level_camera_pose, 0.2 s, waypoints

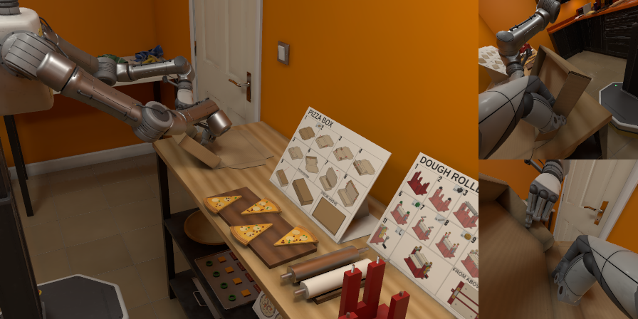R -152 796 1754, -38 90 22, 12 -19 98, 0, tips 22 47 87, 19 49 133, 7 47 80, -11 43 71. L -260 736 1844, -21 97 -12, -30 6 95, 0, tips 17 -39 134, 18 -53 134, 7 -49 68, -11 -47 60. Base. Camera 810, 0 44 90, 100 0 0
R462699688462590522512481598000t500500500i500500500m500500500r500500500 L435684711479597488470506595000t500500500i500500500m500500500r500500500 B500500500

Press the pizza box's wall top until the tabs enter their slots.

R461702688462590521512482598000t500501500i498506502m500500501 L431687709486599490470505595000t502478492i503520490r500501500
